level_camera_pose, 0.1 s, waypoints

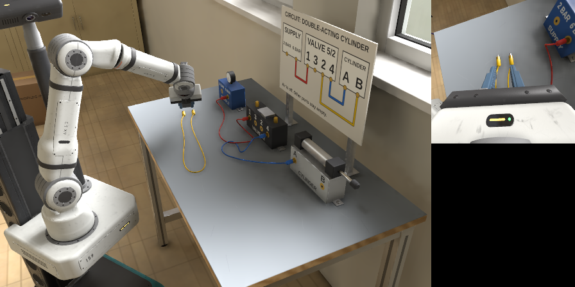R -153 697 1367, -7 77 64, 99 -1 12, 30. Base. Camera 765, -3 54 84, 100 6 0
R462674592493577564599499512030 B500500500

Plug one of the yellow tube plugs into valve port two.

R458676597492576564599499513030 B501500500
